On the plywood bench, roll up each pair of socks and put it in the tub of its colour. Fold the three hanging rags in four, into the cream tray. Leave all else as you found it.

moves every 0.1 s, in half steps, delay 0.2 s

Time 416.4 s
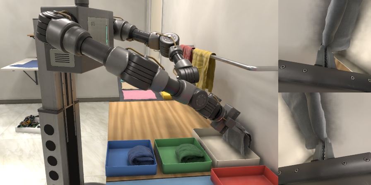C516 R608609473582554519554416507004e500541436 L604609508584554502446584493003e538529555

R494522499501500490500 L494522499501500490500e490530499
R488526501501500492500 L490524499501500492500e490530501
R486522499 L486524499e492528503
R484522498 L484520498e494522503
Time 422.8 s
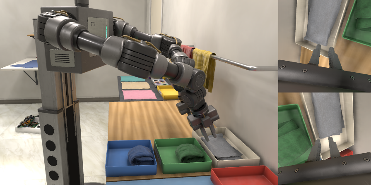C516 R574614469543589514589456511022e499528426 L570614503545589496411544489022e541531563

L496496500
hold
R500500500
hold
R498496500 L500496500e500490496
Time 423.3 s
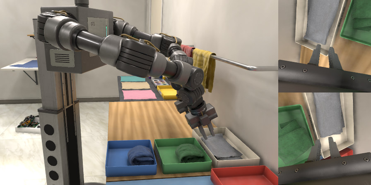C516 R573613469542589514589456511022e498527424 L568612503545589497411544489022e541530562

R500486500e502484500 L500486500e500480498
R500470500e502468502 L500472500e500468498
R500454500e502454502 L500456502e500456500
R498444500e500446500 L500444502e502446500
R498438500e500442498 L500436502e502442500
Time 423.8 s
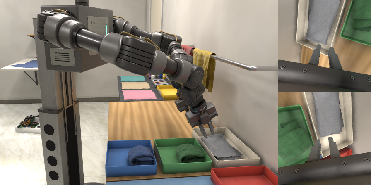C516 R573609469543589514589456511022e498522424 L569609503545589497411544489022e542524562

R500440500e500444498 L500440500e502444500
R500452500e500452500 L500452500e500452500
R500456500e500454502 L498454500e500456500
R500454500e500452502 L498452500e500454500
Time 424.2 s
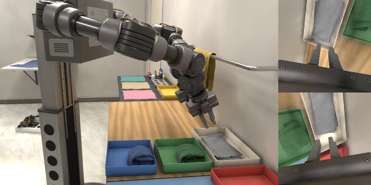C516 R573597469543589514589456511022e498511423 L569597503545589497411544489022e542514562

R500448500e500450500 L500448500e500450500
R498450502e500452500 L500452500e500450500
R498450500e500452500 L500452500e500450500
R500460500e502456504 L498460500e498456498
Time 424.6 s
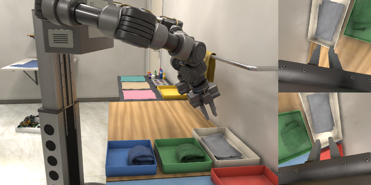C516 R573588469542589514589456511022e498502423 L569588503545589497411544489022e542505562

R500472500e502468504 L500472500e498468500
hold
hold
hold
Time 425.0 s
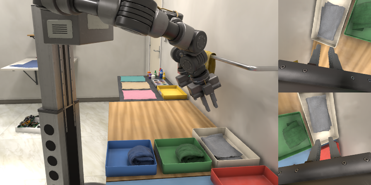C516 R573581469542589514589456511022e498495424 L568581503545589497411544489022e541498562

hold
hold
R494486501500502502503 L492484503500502502503e506480503
R488470503500504502506 L483466506500504502507e512458505
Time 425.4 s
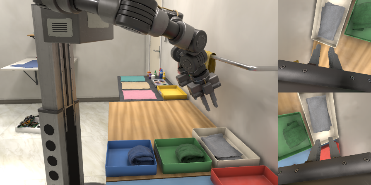C516 R573582469542590514589456511022e498496424 L569581503545589497411544489022e542498562

R481450508498506504500 L475442512500508504500e519428512
R475438510498508504508 L470428517499510506513e520414518
R475426514497510506500 L472418521497510506500e518398522
R477424514497512506505 L474416524497510508518e513390527
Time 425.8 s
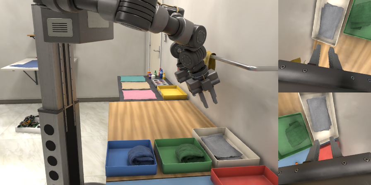C516 R570576469541590512590458509033e498490422 L565574504543590495410543492022e544487564

R482424516497512506500 L480414524499512508500e508386525
R486424517497510506504 L485414527499512508507e505396535
R490426517497510506500 L493412527499512508500e500398540
R494428518497510506505 L499414528499512508505e498410546
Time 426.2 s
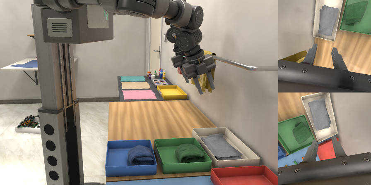C516 R566561472539592508592461503043e500481423 L561558509539592491408539498045e546467569

R498430518497510506500e515442528 L505414527499510508500e497422550
R500428516497510506505e515428532 L509416529499510506506e497436556
R504426517497510508500e512420537 L513418529497512506500e496444560
R506424521497512508505e510416543 L519422532497512506504
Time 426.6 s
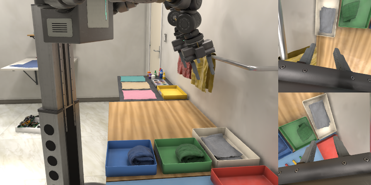C516 R565548475536593504593464497052e503470428 L561542514534593487406534505056e546451579

R508420525497512506500e507404553 L531430535499512508500
R509422527497512506505e504404561 L543440538499510508503
R515430530497512508500e503412571 L557454538499510506500
R521440530497514508500e507436575 L565464536498508504500
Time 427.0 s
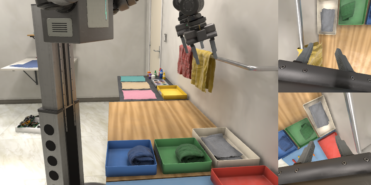C516 R566533479532595500594468491062e504452437 L565528520528595484405530512064e545443591

R524456526497512506500e508460565 L562478528500506504500
R520470520498508504500 L550486521500504502500
R513484511500504502500 L527494509
R504494502500502500503
